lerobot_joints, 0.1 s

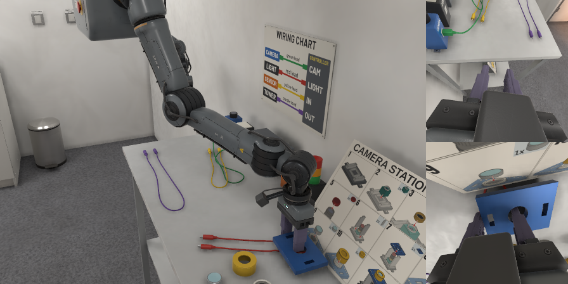R joints 8 20 63 61 -11 -82 -48, 259 -702 37, 0 0 -100, -11 -99 0, 51. L joints 51 58 -95 88 -44 37 7, 334 217 125, -26 -78 -57, -95 31 0, 30. Torso joints 635. Base. Camera -268 -1335 685, 39 82 -42, 90 -44 -1
{"right_j1.pos": 8.4, "right_j2.pos": 19.9, "right_j3.pos": 63.4, "right_j4.pos": 60.9, "right_j5.pos": -10.5, "right_j6.pos": -82.2, "right_j7.pos": -48.5, "right_grip.pos": 54, "left_j1.pos": 51.4, "left_j2.pos": 57.9, "left_j3.pos": -94.5, "left_j4.pos": 87.6, "left_j5.pos": -44.5, "left_j6.pos": 37.3, "left_j7.pos": 7.0, "left_grip.pos": 32, "t1.pos": 635.5, "forward.pos": 0.0, "left.pos": 0.0, "turn_left.pos": 0.0}

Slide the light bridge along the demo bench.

{"right_j1.pos": 8.8, "right_j2.pos": 22.5, "right_j3.pos": 64.3, "right_j4.pos": 57.6, "right_j5.pos": -10.9, "right_j6.pos": -81.4, "right_j7.pos": -49.3, "right_grip.pos": 40, "left_j1.pos": 51.4, "left_j2.pos": 57.9, "left_j3.pos": -94.5, "left_j4.pos": 87.6, "left_j5.pos": -44.4, "left_j6.pos": 37.3, "left_j7.pos": 7.1, "left_grip.pos": 32, "t1.pos": 635.5, "forward.pos": 0.0, "left.pos": 0.0, "turn_left.pos": 0.0}
